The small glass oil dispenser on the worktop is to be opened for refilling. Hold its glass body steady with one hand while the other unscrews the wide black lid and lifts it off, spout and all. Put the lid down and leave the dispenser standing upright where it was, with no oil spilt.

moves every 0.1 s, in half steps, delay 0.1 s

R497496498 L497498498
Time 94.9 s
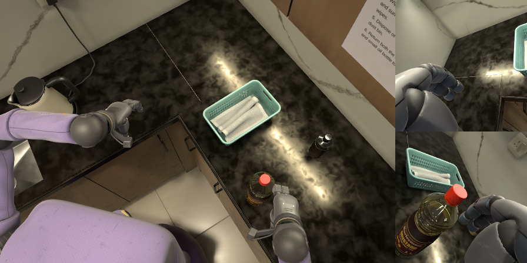C567 R537716280500600500523500597083t517489604i526592607m507592607e547720201 L437693335499600499476499403083t517511604i526408607m507408607e358666320

R497490498 L497490498e506514509
R498476496e501494516 L496476495e516522516
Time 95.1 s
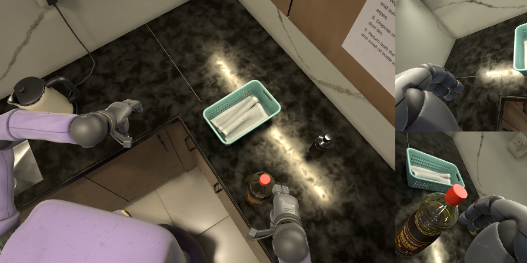C567 R537716280500600500523500597083t517489604i526592607m507592607e547719201 L437692335499600499476499403083t517511604i526408607m507408607e358667321

R498460496e501488523 L497460493e521518515
R497452498e502474518 L498454496e523512509
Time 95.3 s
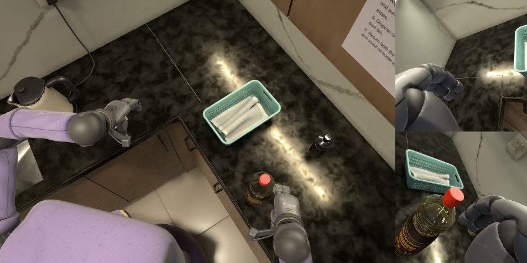C567 R537711279500600500523500597083t517489604i526592607m507592607e548718204 L437688335500600500476499403083t517511604i526408607m507408607e360669322

R497456498e500470514 L497458498e524512507
R497468501e500480514 L496472502e525520505
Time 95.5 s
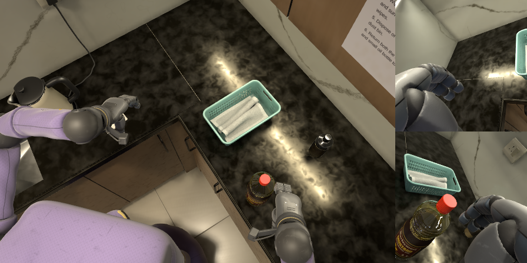C567 R537707279500600500523500597083t517489604i526592607m507592607e548715206 L437683335500600500476500403083t517511604i526408607m507408607e363670323

Re500496514 L498488503e524530507
Le514524505
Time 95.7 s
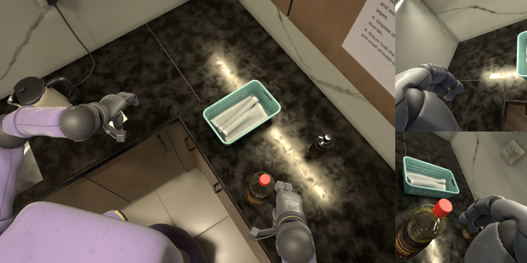C567 R537705279500600500523500597083t517489604i526592607m507592607e548714207 L437681335500600500476499403083t517511604i526408607m507408607e364671323

hold
hold
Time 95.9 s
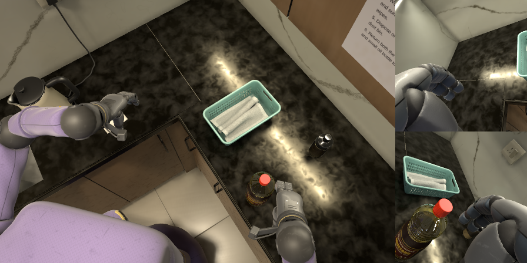C567 R537705280500600500523500597083t517489604i526592607m507592607e548715208 L437682336500600499476499403083t517511604i526408607m507408607e366674324

hold
R504498498503502502500 L497498498500504500500
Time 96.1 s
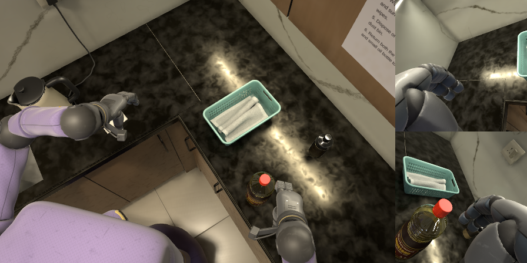C567 R537705280500600500523500597083t517489604i526592607m507592607e548715208 L437682335500600500476500403083t517511604i526408607m507408607e366674324

R516500499504506505500 L497500498500510500500e484496501
R528502498508512510500 L495502497500518500500e477488501
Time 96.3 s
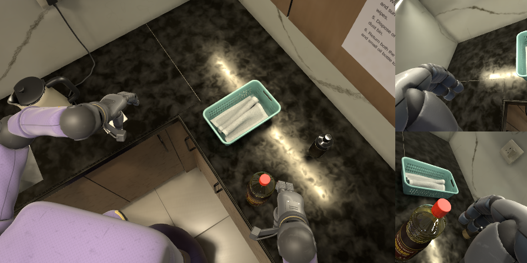C567 R538705280498600501524499597083t517489604i526592607m507592607e547716208 L437682335499600499474499403083t517511604i526408607m507408607e366674324

R537502499511516512500e491526496 L493502495500524500500e470490501
R547506503514520515500e489526485 L492504494501530498500e461488500
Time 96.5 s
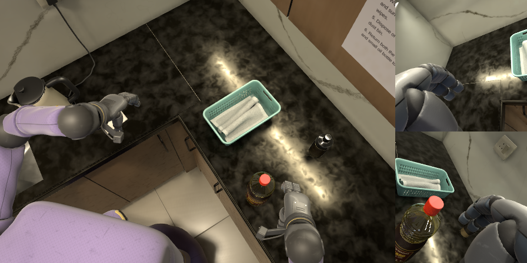C567 R542706280494600505529497596083t517489604i526592607m507592607e547718208 L437682335499600500467499406083t517511604i526408607m507408607e363673324

R550512508518522517500e486532488 L491508496501534498500e457488502
R550520515521520519500e484540499 L491508496500536500500e464502507
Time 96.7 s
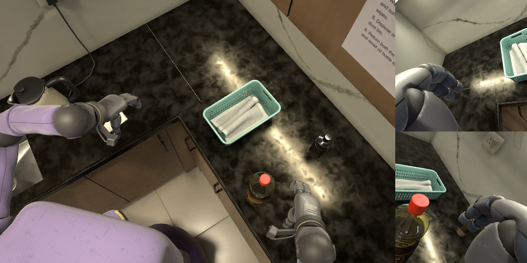C567 R549708281487598513539493592083t517489604i526592607m507592607e544723206 L436684335499600500452500412083t517511604i526408607m507408607e356671325

R547524523521520519500 L491508496500536500500
R546530529521520519500 L493508495500536500500
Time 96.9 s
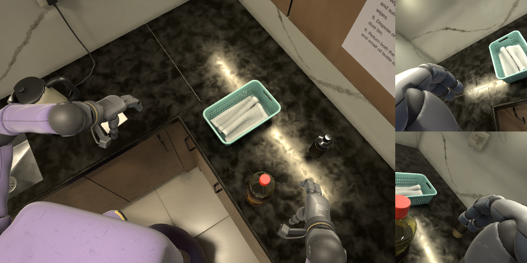C567 R553710283482596520545490589083t517489604i526592607m507592607e543726206 L436684334499600500443500418083t517511604i526408607m507408607e355671325

R543532532521520519500 L493508495498536499500
R541532533524520519500 L492508494498536499500
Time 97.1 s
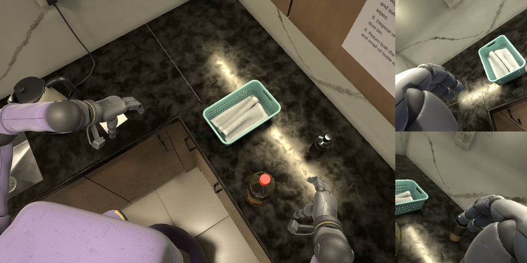C567 R560714288475592531554486583083t517489604i526592607m507592607e541732207 L435686334499600500430499429083t517511604i526408607m507408607e351675326

R541532533524518519500 L491508496500536500500
R541532533523518520500 L492508494500536500500
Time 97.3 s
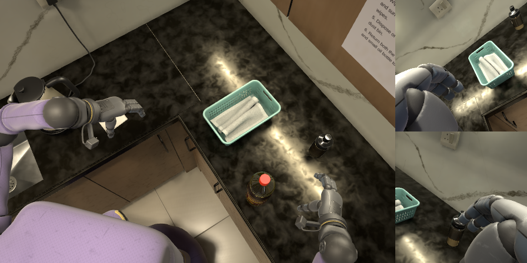C567 R563717291472588539559484579083t517489604i526592607m507592607e539735207 L435687334499600499423499437083t517511604i526408607m507408607e350677327

R542534534521520519500 L492508494500536500500
R540534534522520517500 L492508494501536498500
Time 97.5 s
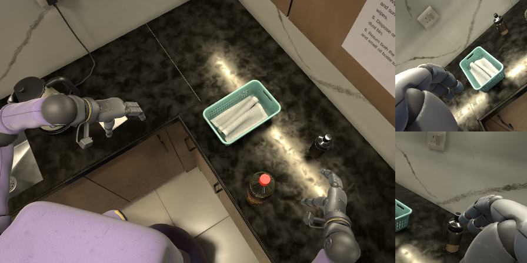C567 R569722297468580550568482571083t517489604i526592607m507592607e536740210 L434688333499600500413499451083t517511604i526408607m507408607e348681328

R540534534524518519500 L491508496500536500500
R537536535523516520500 L491508496500536500500
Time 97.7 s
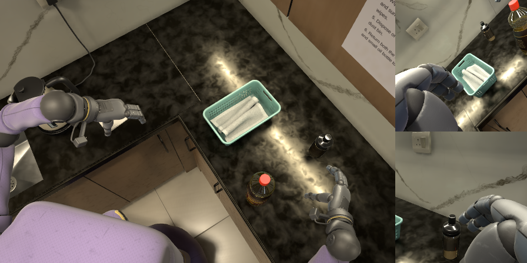C567 R574726301466573559574482565083t517489604i526592607m507592607e534744213 L433690333499600500407499464083t517511604i526408607m507408607e347683328

R535538534521514522500 L493508495500536500500
R531540533523512523500 L493510495500536500500
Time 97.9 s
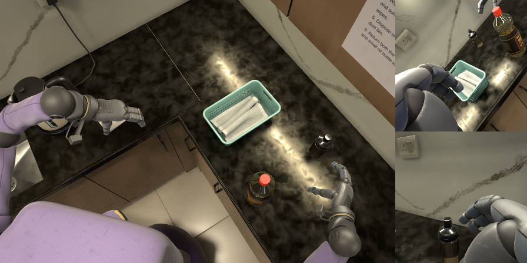C567 R577729304464567565578483561083t517489604i526592607m507592607e533746215 L433690333500600500403500474083t517511604i526408607m507408607e347684328

R530542535526510522500 L492508494500536500500
R526544537524508521500 L492508494500536500500
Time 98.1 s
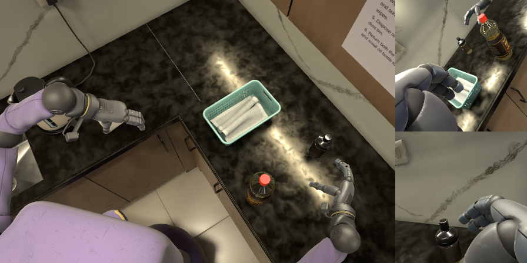C567 R582735309461555574582485555083t517489604i526592607m507592607e529750221 L432692332499600500400499491083t517511604i526408607m507408607e348688329

R526544537525508524500 L492508494500536500500
R524544536525506524500 L492508494500536500500
